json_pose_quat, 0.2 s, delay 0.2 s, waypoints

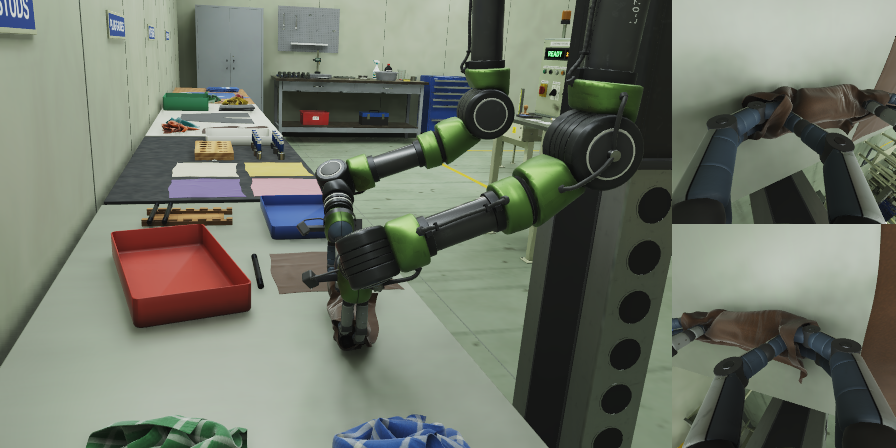R 358 -117 867, 5 41 -91, -11 -90 -41, 1, tips 0 -4 143, 12 8 142, -12 22 144. L 375 41 866, -5 -41 -91, -10 -90 42, 6, tips 0 5 143, 12 -7 142, -12 -29 146. Base. Camera 609 937 1316, -21 -93 -29, -98 21 4
{"right": {"position": [0.358, -0.117, 0.867], "rotation": [0.210, -0.976, 0.058, -0.014], "gripper": 0.001, "thumb": [0.000, -0.004, 0.143], "index": [0.012, 0.008, 0.142], "middle": [-0.012, 0.022, 0.144]}, "left": {"position": [0.375, 0.041, 0.866], "rotation": [0.212, 0.976, -0.056, -0.014], "gripper": 0.006, "thumb": [0.000, 0.005, 0.143], "index": [0.012, -0.007, 0.142], "middle": [-0.012, -0.029, 0.146]}, "base": [0.000, 0.000, 0.000]}

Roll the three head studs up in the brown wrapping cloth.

{"right": {"position": [0.356, -0.114, 0.872], "rotation": [0.213, -0.975, 0.060, -0.014], "gripper": 0.000, "thumb": [0.000, 0.003, 0.139], "index": [0.012, -0.005, 0.136], "middle": [-0.012, -0.001, 0.136]}, "left": {"position": [0.373, 0.037, 0.872], "rotation": [0.214, 0.975, -0.054, -0.014], "gripper": 0.000, "thumb": [0.000, -0.002, 0.140], "index": [0.012, 0.004, 0.137], "middle": [-0.012, -0.004, 0.138]}}
